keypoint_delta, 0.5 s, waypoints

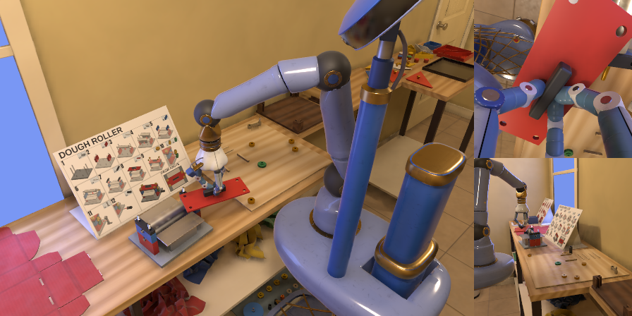R -75 736 881, 2 100 -1, -43 2 90, 8, tips 0 -18 146, 6 7 143, -6 7 142. Base. Camera 909, 0 58 82, 100 1 0

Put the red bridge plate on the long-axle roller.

R397510415502499509496499485t500515492i490491492m510491493 B500500500
